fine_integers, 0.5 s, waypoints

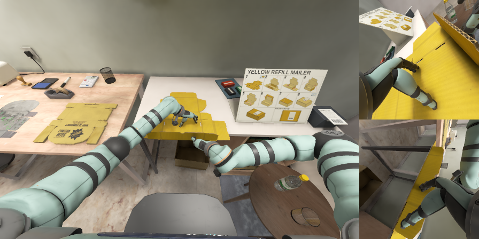R 395 -107 47, 61 -34 -72, 43 90 -6, 81, tips 13 -11 103, 18 88 105, 7 86 106. L 536 -39 14, 2 -2 -100, -34 94 -3, 81, tips 12 11 103, 18 -88 105, 3 -90 106. Base. Head 1 47. Camera 98 3 574, 64 2 -77, 2 -100 0
39536,-10709,4726,4927,23409,-2862,8060,1279,-1064,10320,1785,8817,10457,718,8638,10566,53631,-3895,1432,-5375,30808,-364,8060,1188,1075,10310,1781,-8800,10462,260,-8951,10577,0,0,0,244,8131

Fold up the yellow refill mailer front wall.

42645,-10388,4431,6620,25200,-3683,8060,1258,-1031,10331,1773,8956,10443,-92,9254,10485,53639,-3799,141,-5319,30972,-16,8060,1306,718,10397,1783,-8930,10453,560,-9251,10577,8,-4,0,244,8130
